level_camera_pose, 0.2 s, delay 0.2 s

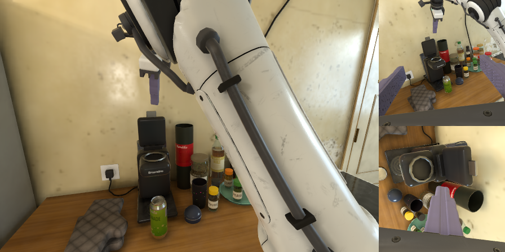R -113 45 566, -13 83 54, 7 -53 84, 0. L -213 1 -63, 22 9 97, 97 3 -23, 128. Camera 1427, 0 23 97, 100 0 0
R472511392487583554507447584000 L447500234522509597597503477128

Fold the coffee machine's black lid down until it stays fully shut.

R466513408477571566494431572000
